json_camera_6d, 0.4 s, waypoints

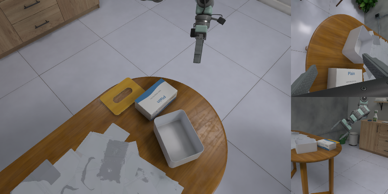R 235 -166 926, -9 98 20, -30 16 -94, 110. Camera 896, 0 -54 -84
{"arm": {"position": [0.235, -0.166, 0.926], "rotation": [0.951, 0.144, -0.273, -0.295, 0.162, -0.942], "gripper": 0.110}}

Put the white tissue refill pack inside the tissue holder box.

{"arm": {"position": [0.192, -0.129, 0.929], "rotation": [0.670, 0.307, -0.676, -0.707, -0.011, -0.707], "gripper": 0.110}}
